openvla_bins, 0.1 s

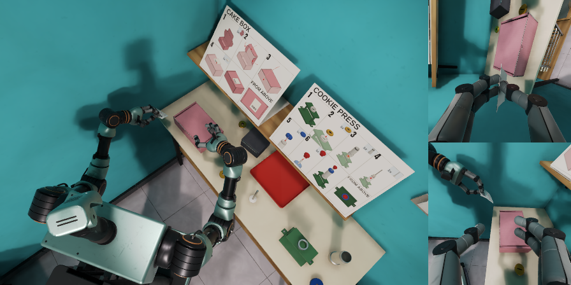R -49 -42 1228, -54 -41 74, 75 -62 21, 50, tips 0 -34 146, 12 33 147, -12 33 147. L -280 -133 1357, 66 -13 74, -40 78 49, 0, tips 0 7 144, 12 -6 146, -12 -6 146. Base. Camera 2238, 2 -42 -91

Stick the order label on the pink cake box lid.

134 124 144 130 134 128 100 128 128 128 128 128 128 128 128 128 143 127 135 124 132 135 0 128 128 128 128 128 128 128 128 128 128 128 128
